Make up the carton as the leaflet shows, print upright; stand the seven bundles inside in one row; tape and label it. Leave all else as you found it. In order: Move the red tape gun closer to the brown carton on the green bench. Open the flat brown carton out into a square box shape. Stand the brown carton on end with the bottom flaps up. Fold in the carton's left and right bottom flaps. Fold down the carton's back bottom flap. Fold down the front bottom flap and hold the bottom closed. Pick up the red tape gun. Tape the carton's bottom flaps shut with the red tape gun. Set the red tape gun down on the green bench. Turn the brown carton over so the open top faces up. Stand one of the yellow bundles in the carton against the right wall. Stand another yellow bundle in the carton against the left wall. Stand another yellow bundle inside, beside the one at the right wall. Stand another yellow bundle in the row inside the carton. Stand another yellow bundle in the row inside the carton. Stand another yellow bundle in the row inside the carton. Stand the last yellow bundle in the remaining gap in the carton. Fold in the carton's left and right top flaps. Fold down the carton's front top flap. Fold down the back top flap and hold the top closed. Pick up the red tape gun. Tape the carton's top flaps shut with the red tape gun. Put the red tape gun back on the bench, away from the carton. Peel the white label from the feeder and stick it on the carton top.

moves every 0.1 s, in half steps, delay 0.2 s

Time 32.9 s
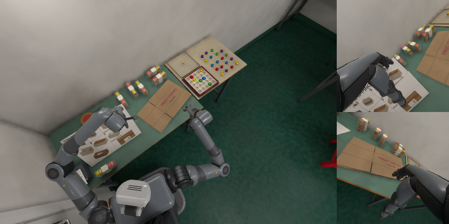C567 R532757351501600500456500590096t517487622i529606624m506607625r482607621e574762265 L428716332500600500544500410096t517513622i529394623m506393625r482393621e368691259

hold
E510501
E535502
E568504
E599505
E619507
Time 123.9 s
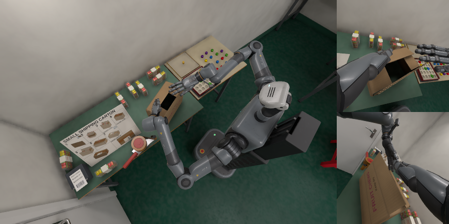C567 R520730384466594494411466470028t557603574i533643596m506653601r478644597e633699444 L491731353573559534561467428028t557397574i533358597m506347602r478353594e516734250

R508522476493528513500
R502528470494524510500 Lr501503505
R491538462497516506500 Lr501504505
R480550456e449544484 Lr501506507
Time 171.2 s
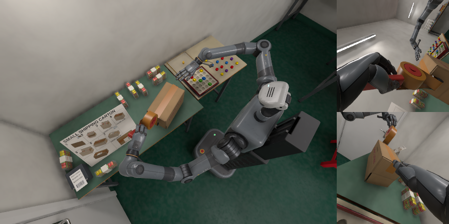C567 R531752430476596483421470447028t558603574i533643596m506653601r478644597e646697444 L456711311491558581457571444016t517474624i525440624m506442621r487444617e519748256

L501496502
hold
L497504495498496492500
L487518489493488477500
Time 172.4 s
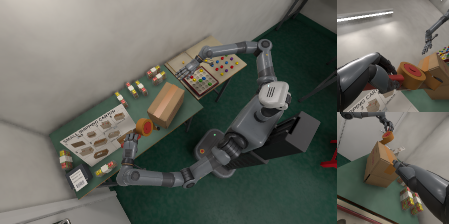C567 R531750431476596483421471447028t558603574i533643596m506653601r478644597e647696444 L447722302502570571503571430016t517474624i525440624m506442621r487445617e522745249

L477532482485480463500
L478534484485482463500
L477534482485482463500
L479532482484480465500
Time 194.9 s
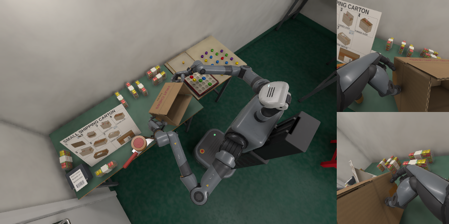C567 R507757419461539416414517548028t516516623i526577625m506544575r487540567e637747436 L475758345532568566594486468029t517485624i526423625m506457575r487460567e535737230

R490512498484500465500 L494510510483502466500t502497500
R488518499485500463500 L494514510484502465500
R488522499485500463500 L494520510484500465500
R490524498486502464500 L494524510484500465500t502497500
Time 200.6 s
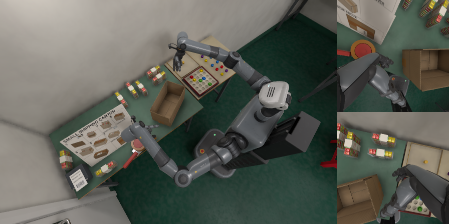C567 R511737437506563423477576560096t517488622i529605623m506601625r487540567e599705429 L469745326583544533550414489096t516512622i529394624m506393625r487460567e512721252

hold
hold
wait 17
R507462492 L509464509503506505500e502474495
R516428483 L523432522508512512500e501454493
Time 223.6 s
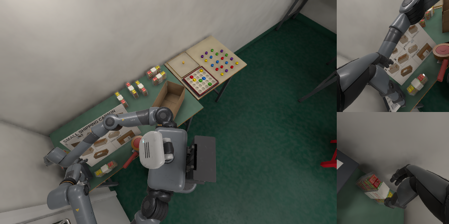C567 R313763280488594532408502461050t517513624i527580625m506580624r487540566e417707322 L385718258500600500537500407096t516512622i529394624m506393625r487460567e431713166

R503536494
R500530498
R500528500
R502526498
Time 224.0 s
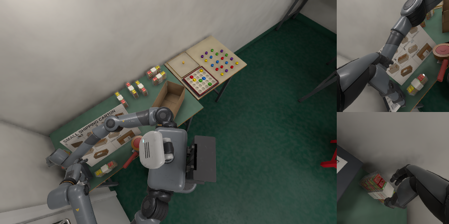C567 R313768279489594532408502461050t517513624i527580625m506580624r487540566e417710320 L385718258500600500537500407096t516512622i529394624m506393625r487460567e431713166

R502516500
R500506500
hold
hold
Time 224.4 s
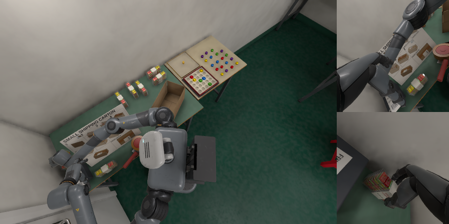C567 R313774279489594532408502462050t517513624i527580625m506580624r487540566e418713318 L385718258500600500537500407096t516512622i529394624m506393625r487460567e431713166

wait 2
Rt500505500i500495500m500495500
hold
Ri500495500m500495500
Rt500504500i500495500m500495500
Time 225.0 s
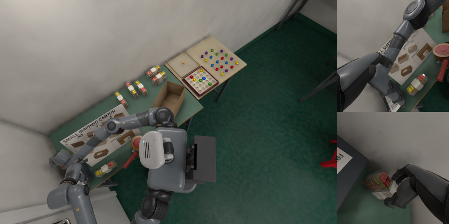C567 R313774279489594532408502462046t517515624i526578625m506578624r487540566e418713318 L385718258500600500537500407096t516512622i529394624m506393625r487460567e431713166

Rt500504500i500495500m500495500
Rt500504500i500495500m500495500
Rt500505500i500499500m500501500
Rt500504499i500498499m500499499
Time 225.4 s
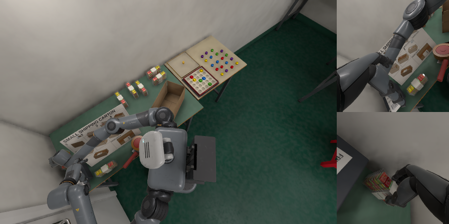C567 R313774279489594532408502462036t517520624i526572625m506572625r487540566e418713318 L385718258500600500537500407096t516512622i529394624m506393625r487460567e431713166

Rt501510498i500495499m500496499r500500498
Rt501516496i499490498m500491497r500500497
Rt502517496i499490498m500490497
Rt502518496i499489498r500500497
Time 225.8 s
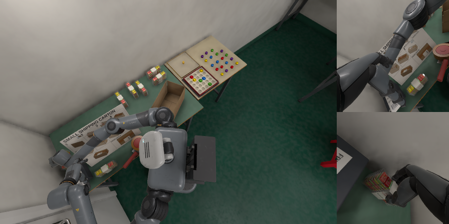C567 R313774279489594532408502462033t517522624i526572625m506572624r487540565e418713318 L385718258500600500537500407096t516512622i529394624m506393625r487460567e431713166

Rm500491498r500500497
hold
Rr500500497
hold
R500494500
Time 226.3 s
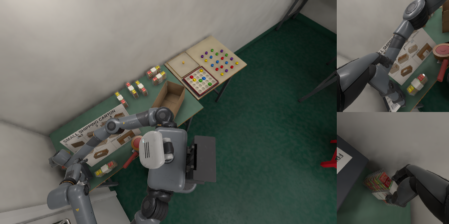C567 R313774279489594532408502462032t517522624i526571625m506571624r487540562e418713318 L385718258500600500537500407096t516512622i529394624m506393625r487460567e431713166

R500474500r500501498
R500446500
R502418502
R502400500r500501499e493448519
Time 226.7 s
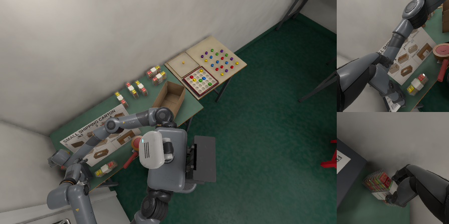C567 R313771279489594532408502461032t517522624i526571625m506571624r487541558e418712319 L385718258500600500537500407096t516512622i529394624m506393625r487460567e431713166

R502392500e496444514
R500396498e500446502
R500396500500502500500e501446494
R502396500
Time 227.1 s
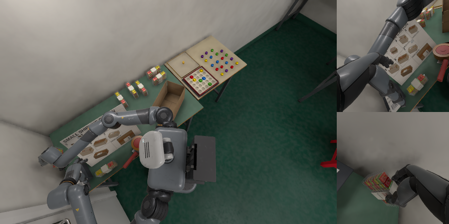C567 R313750279488594532408502461032t517522624i526571625m506570625r487542557e416702323 L385718258500600500537500407096t516512622i529394624m506393625r487460567e431714166

R504396502
R508396503
R521400507
R539406513
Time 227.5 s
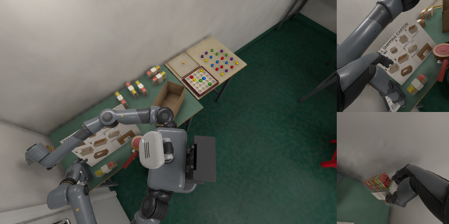C567 R313728279489594532408502462032t517522624i526571625m506570625r487542557e417692322 L385718258500600500537500407096t516512622i529394624m506393625r487460567e431714166

R556418519e511452570
R567428525e516454579
R575436526e518464577
R580438524e523466572 L502500500
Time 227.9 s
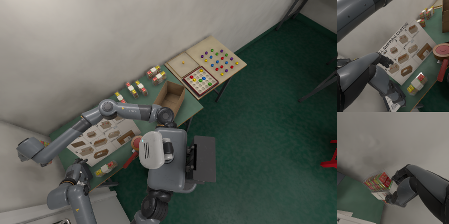C567 R322708282488594532408501462032t517522624i526571625m506570625r487542557e419682330 L385718258500600500537500407096t516512622i529394624m506393625r487460567e431714166

R580442524e526468564
R576446524e527474556
R548466516e516482530
hold
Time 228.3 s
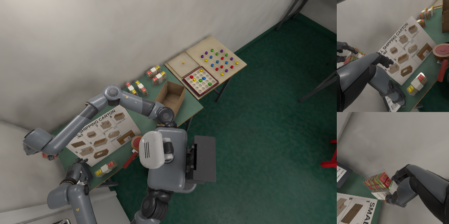C567 R339695288487594532408501462032t517522624i526570625m506570625r487542557e424674347 L385718258500600500537500407096t516512622i529394624m506393625r487460567e431714166

hold
hold
R500498498500500498500
hold
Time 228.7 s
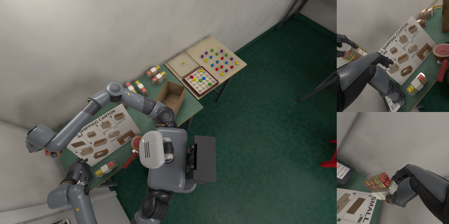C567 R343693289488594532408501462032t517522624i526570625m506570625r487542557e426672351 L385718258500600500537500407096t516512622i529394624m506393625r487460567e431714166

B499500496
B493500485
B486500467
R506496503 L506498503 B479501446
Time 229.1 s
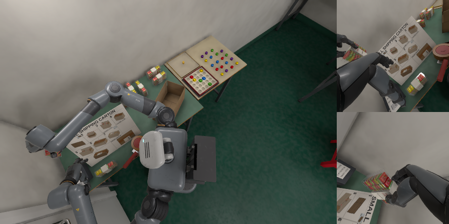C567 R343693289489594532408502462032t517522624i526570625m506570625r487542557e426672350 L386718258500600500537500407096t516512622i529394624m506393625r487460567e431714166

R509492507 B474502428
R509494511t500518496r500501499 L505496508 B471503418
B469504414
B469504417
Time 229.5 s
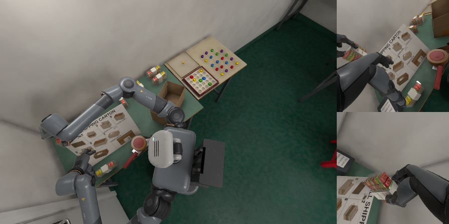C567 R356692309493594534403502474032t517522624i526570625m506570625r487542557e443672357 L394718272500600500524500403096t516512622i529394624m506393625r487460567e428714173

R500498496 B471504425
B476503438
R499498496 B482503454
R495500495 B488502472
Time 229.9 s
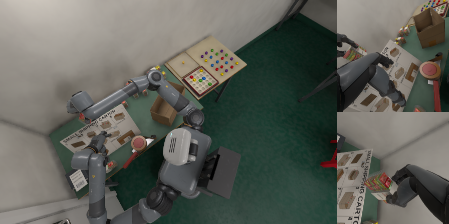C567 R381692339500594534400502495032t516522624i526570625m506571625r486543556e476672368 L410718295500600500503500400096t516512622i529394624m506393625r487460567e421714191

Rt502518496m500491497 L495502497
R494500493 L496502495
hold
L499500498
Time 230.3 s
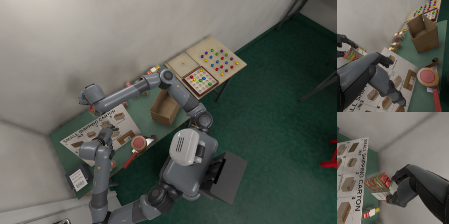C567 R390692347503594534400502503032t516522624i526570625m506571625r486543556e491672369 L416718302499600500495500400096t516512622i529394624m506393625r487460567e419714199

hold
hold
hold
hold
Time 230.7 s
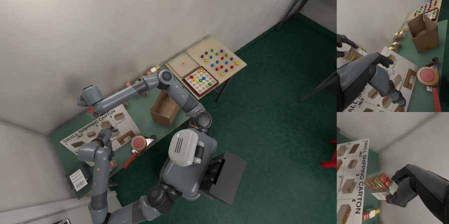C567 R389693346503594534400502502032t516522624i526570625m506571625r486543556e490672369 L415718300500600500496500400096t516512622i529394624m506393625r487460567e420714198

B500500500 E499500
E489501
Rt503518496 E465505
E432511
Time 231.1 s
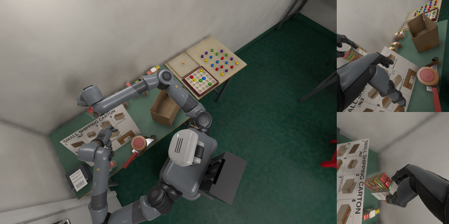C567 R389693346503594534400502502032t516522624i526570625m506571625r486543556e490672369 L415718300500600500496500400096t516512622i529394624m506393625r487460567e420714198

E399516
E375520
E364522
E369521
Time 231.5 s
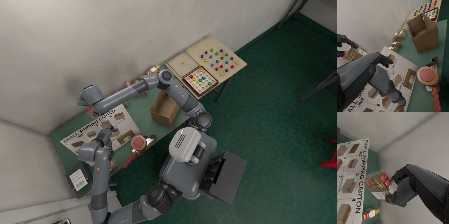C567 R389693346503594534400502502032t517522624i526570625m506570624r486543556e490672369 L415718300500600500496500400096t516512622i529394624m506393625r487460567e420714198

E386518
E416513
E451508
hold
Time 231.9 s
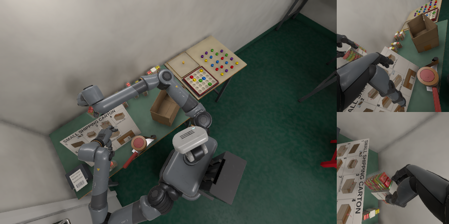C567 R389693346503594534400502502032t517522624i526570625m506570624r486543556e490672369 L415718300500600500496500400096t516512622i529394624m506393625r487460567e420714198

hold
hold
hold
hold
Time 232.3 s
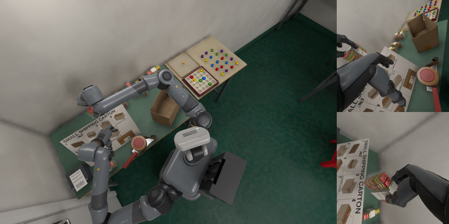C567 R389693346503594534400502502032t517522624i526570625m506570624r486543556e490672369 L415718300500600500496500400096t516512622i529394624m506393625r487460567e420714198

hold
R539508515500480500500 L483522475500488500500t500497501i500503501m500504500
R579520530500462500500 L465544451500476500500t500492502i499509501m500509500
R599524538499454502500 L462550443500472500500t500489502i499511501m500512500
R600522536498454499500 L462550443499472502500t500489501i499512500m500512500
R595524537498454499500 L458552442500472500500t500489500i499511500m500512500
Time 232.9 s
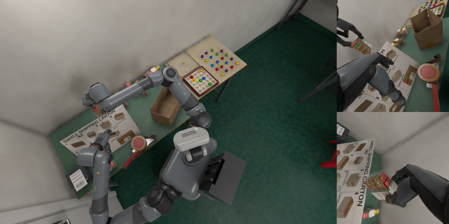C567 R396695349498594535401502489032t517522624i526570625m506570624r486543556e498675377 L411723295500600500505500400096t516510623i529398625m506397625r487460567e423715191

R591526536498454499500e616518544 L456554442498472499500t500491500i499511500m500512500
R591526536500454500500 L458552442498472499500t500490500i500505500m500510500
R595524537500454500500 L460552443499472502500t500497500i500504500m500505500
R595524537498454499500t500518495 L462550443499472502500t500498500i500503500m500503500
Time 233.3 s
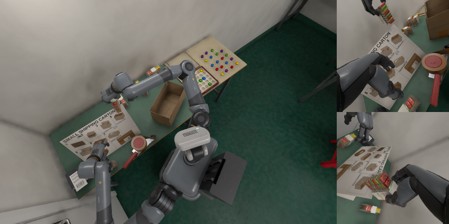C567 R414700356486594532409501460032t517522624i526570625m506570624r486543556e522680391 L403733284500600501523501403070t517497624i527411625m506410625r487460567e433716178

R595524539499454497500 L460552443498472499500t500498500
R593524538501454498500 L459556445498470499500
R593524538500454500500 L462560448499470502500i500501500
R593524538498454499500 L474568464499482502500t500500499i500501500m500501500
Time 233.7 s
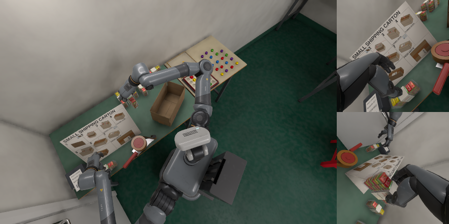C567 R436706365475593525431501428032t516522623i526570625m506570624r486543556e547682392 L393746271500600500546500411057t517491624i527417625m506418625r487460567e442716169

R595524539498454499500 L487574481t500494499i500504499m500504499r500500498
R592524540500454500500 L496550494t500501500i500501500m500501500r500501500
R590524540500454500500 L499518497t500499500i500499500m500499500r500500501
R593524538501454498500 Lr500500501
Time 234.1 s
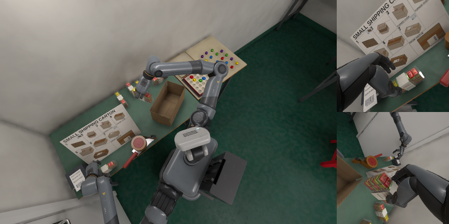C567 R456712373467593515459501409032t516522623i526570625m506570624r486543556e565678386 L387760262500600500558500419053t517489623i527419625m506419625r487460566e448720166

R593524538501454498500t502518496 Li500499500
R593524538500454500500
R592526540498452499500
R590526540499452497500
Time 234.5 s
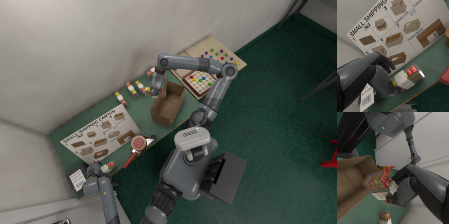C567 R475717381464593504492501400032t516522623i526570625m506570624r486543556e574675380 L387763262500600500558500418053t517488624i527419625m506419625r487460567e448721166

R585524536501456498500e513502492
R554514522500474500500 L500500500
hold
R503500499501498498500
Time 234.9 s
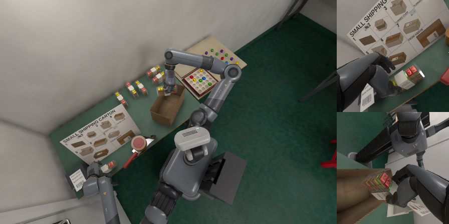C567 R492722388464593493522501403032t516522623i526570625m506570624r486543556e578673377 L387763262500600500558500418053t517488623i527419625m506419625r487460567e448721166

hold
R501502498 L500504500
R506522487501498498500 L504518508
R511546478 L507536511
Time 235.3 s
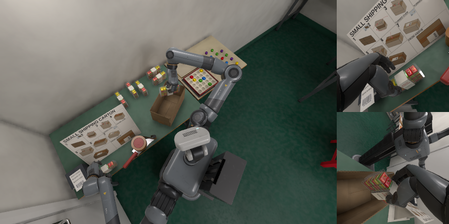C567 R496723390465593490530501405032t516522623i526570625m506570624r486543556e579674377 L387763262500600500558500418053t517488623i527419625m506419625r487460567e448721166

R507564483498498499500 L504542508
R502574492 L501540503
R501582498500500500500 L500524500
R502578501500504500500
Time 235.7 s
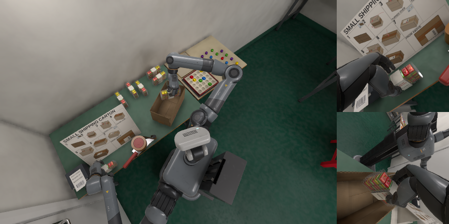C567 R498733387466593489531500405032t516522623i526570625m506570624r486543556e579673376 L388769264500600500558500418053t517488623i527419625m506419625r487460567e448724167

R504550501500522500500
R505522504502542501500
R507504504502552501500
R506500502500556500500
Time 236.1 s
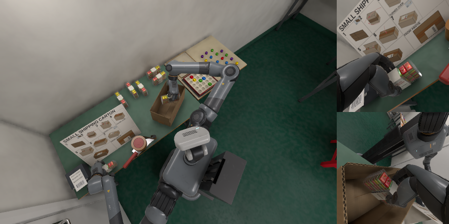C567 R498748387465593491525500403032t516522623i526570625m506570624r486543556e578674377 L387772264500600500558500418053t517488623i527419625m506419625r487460567e449725167

R503498503500558500500
R503502505500556500500e531484457
R503516503500544500500t503518496
R504532501499530502500e513502487
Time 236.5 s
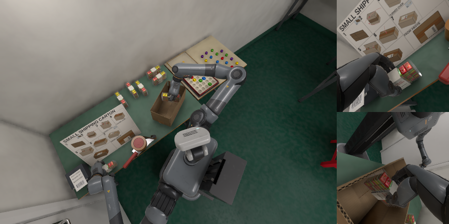C567 R499750388465593506484500401032t516522623i526570625m506570624r486543556e584669369 L388772264500600500558500418053t517488623i527419625m506419625r487460567e449725167

R502552501500516500500
R501562504503506499500
R506554514512500495500
R513536525521500492500
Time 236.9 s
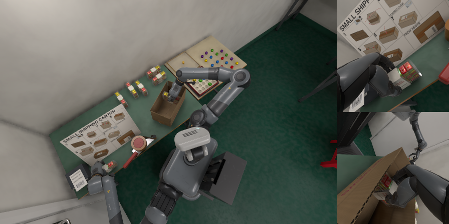C567 R499757389467593515460500409032t517522623i526570625m506570624r486543556e587669366 L388772264500600500558500418053t517488623i527419625m506419625r487460567e448725167

R517522531526500490500
R518514535527500488500
R514514534525500489500
R512516529521498492500
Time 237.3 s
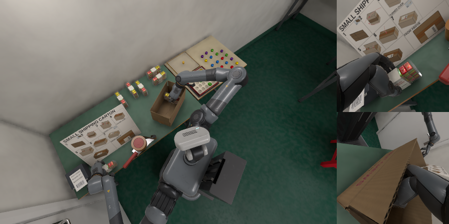C567 R502766395472592527460514410032t518522623i526570625m506570624r486543556e585669368 L388772264500600500558500418053t517488623i527419625m506419625r487460567e449725167

R507518517512498495500
R504516506505500497500
R502510501
hold
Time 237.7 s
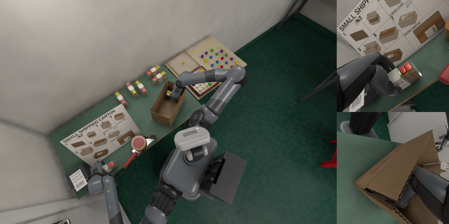C567 R504770401478589540462530412032t518522623i526570625m506570624r486543556e583668369 L388772264500600500558500418053t517488623i527419625m506419625r487460567e449725167

hold
hold
Rt501518496
R502506501t500514497i500493498m500494498 Lt500497500i500503500m500503500
Rt500505499i500498499m500498499 Lt500495500i500505500m500505500
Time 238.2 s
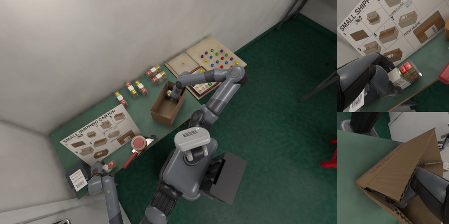C567 R504771402478588541462531413032t517521623i526570625m506570624r486543556e583668369 L388772264500600500558500418053t517488623i527419625m506419625r487460567e449725167

Rt500499500i500501500m500501500 Lt500495500m500505500
Ri500502500m500502500 Lt500495500i500505500m500505500
Rt501499500i500502500m500502500 Lt500496500i500505500m500505500
Rt501499500i500503500m500503500 Lt500496500i500505500m500505500
Rt501496500i500505500m500505500r500499502 Lt500496500i500505500m500499500
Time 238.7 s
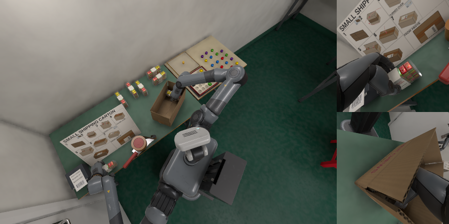C567 R504771402478589541462531413035t517519624i526571624m506571624r486543556e583668370 L388772264500600500558500418043t517483624i526423625m506424625r487460567e449725167

Rt500496500r500499505 Lt500496500i500505500m500498500
Rr500499505 Lt500496500i500501500
Rt499500500m500502500r500499505 Lt500498499i500502499m500503499
Rr500499505 Lt501491498i500506499m500507499r500500498
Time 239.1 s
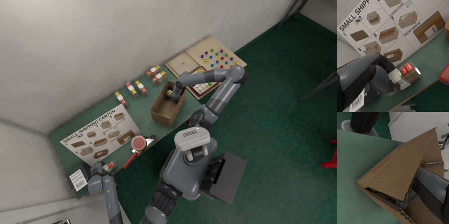C567 R505772402478589541462531413043t518516624i526576624m506575624r487542558e583668370 L388772264500600500558500418036t517479624i526428625m506425625r487460567e448725167

Rr500499505 Lt501485497i499510498m500510498r500500497
Lt501483496i499511498
Rt500501500 Lt501483496i499511498m500508498r500500497
Lt502483496r500500497
